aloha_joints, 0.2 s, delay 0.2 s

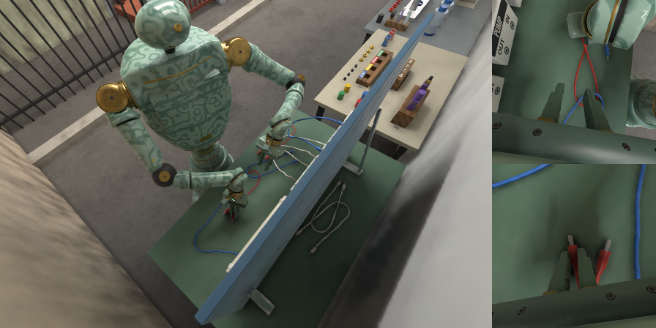R joints 54 1 -92 67 61 -107 159, 460 -48 816, 34 -37 -86, -75 -66 -2, 12. L joints 34 50 -45 122 92 -87 6, 390 156 985, 16 -47 -87, -95 -30 -1, 30. Torso joints 419. Base. Camera 818 -120 1859, -47 21 -86, 50 86 -6
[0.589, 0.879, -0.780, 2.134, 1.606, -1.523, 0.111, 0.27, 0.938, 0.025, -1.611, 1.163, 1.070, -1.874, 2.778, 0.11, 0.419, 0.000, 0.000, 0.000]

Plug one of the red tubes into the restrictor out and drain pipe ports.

[0.595, 0.873, -0.784, 2.134, 1.604, -1.529, 0.120, 0.27, 0.967, 0.087, -1.611, 1.307, 1.137, -1.967, 2.838, 0.00, 0.418, 0.000, 0.000, 0.000]
